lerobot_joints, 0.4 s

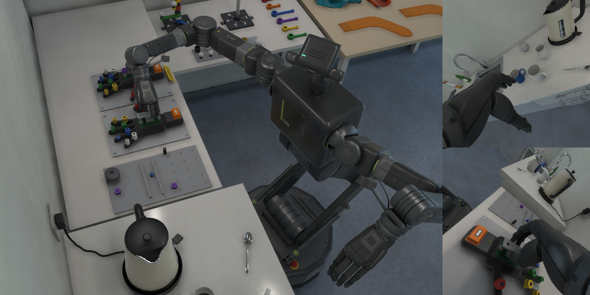R joints 90 79 -81 86 126 -81 -70, 431 -410 950, 1 4 -100, 24 97 4, 17, tips 15 30 124, 24 62 125, 7 62 125, -10 43 56, -22 42 51. L joints 33 105 11 95 105 -91 8, 352 503 1199, 0 0 -100, -100 0 0, 96, tips 15 12 123, 21 -106 124, 4 -106 125, -13 -107 122, -28 -104 102. Torso joints 243. Base. Camera 914 705 2250, -37 -50 -78, -83 55 4
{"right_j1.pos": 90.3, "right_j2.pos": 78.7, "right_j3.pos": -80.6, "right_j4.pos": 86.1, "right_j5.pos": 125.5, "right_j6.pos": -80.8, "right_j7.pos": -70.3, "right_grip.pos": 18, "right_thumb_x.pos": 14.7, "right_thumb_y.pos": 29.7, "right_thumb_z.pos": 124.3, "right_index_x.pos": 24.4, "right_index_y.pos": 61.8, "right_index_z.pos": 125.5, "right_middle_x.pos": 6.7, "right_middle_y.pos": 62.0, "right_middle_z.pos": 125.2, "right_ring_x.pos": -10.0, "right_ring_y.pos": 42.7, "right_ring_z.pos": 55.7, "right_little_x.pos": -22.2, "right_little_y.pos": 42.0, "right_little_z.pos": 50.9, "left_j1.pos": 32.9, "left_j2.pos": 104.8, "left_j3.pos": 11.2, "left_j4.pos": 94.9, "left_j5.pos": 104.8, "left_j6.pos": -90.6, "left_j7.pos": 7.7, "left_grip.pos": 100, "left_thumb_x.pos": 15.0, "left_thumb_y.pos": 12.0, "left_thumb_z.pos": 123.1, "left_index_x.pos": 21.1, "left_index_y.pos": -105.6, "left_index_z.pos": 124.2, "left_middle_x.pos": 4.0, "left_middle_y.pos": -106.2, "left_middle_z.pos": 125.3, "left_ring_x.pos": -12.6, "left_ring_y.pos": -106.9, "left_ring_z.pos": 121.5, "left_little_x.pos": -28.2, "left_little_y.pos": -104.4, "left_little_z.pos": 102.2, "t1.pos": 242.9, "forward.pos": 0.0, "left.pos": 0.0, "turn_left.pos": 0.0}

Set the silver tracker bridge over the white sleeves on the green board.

{"right_j1.pos": 89.3, "right_j2.pos": 79.4, "right_j3.pos": -80.6, "right_j4.pos": 86.6, "right_j5.pos": 125.9, "right_j6.pos": -79.1, "right_j7.pos": -71.8, "right_grip.pos": 2, "right_thumb_x.pos": 16.5, "right_thumb_y.pos": 45.0, "right_thumb_z.pos": 120.1, "right_index_x.pos": 23.1, "right_index_y.pos": 54.6, "right_index_z.pos": 123.4, "right_middle_x.pos": 6.2, "right_middle_y.pos": 54.9, "right_middle_z.pos": 122.1, "right_ring_x.pos": -10.1, "right_ring_y.pos": 42.2, "right_ring_z.pos": 56.1, "right_little_x.pos": -21.5, "right_little_y.pos": 41.4, "right_little_z.pos": 50.7, "left_j1.pos": 32.9, "left_j2.pos": 104.8, "left_j3.pos": 11.2, "left_j4.pos": 94.9, "left_j5.pos": 104.8, "left_j6.pos": -90.6, "left_j7.pos": 7.7, "left_grip.pos": 100, "left_thumb_x.pos": 15.0, "left_thumb_y.pos": 11.9, "left_thumb_z.pos": 123.1, "left_index_x.pos": 21.1, "left_index_y.pos": -105.6, "left_index_z.pos": 124.2, "left_middle_x.pos": 4.0, "left_middle_y.pos": -106.2, "left_middle_z.pos": 125.3, "left_ring_x.pos": -12.6, "left_ring_y.pos": -106.9, "left_ring_z.pos": 121.5, "left_little_x.pos": -28.2, "left_little_y.pos": -104.3, "left_little_z.pos": 102.2, "t1.pos": 242.9, "forward.pos": 0.0, "left.pos": 0.0, "turn_left.pos": 0.0}
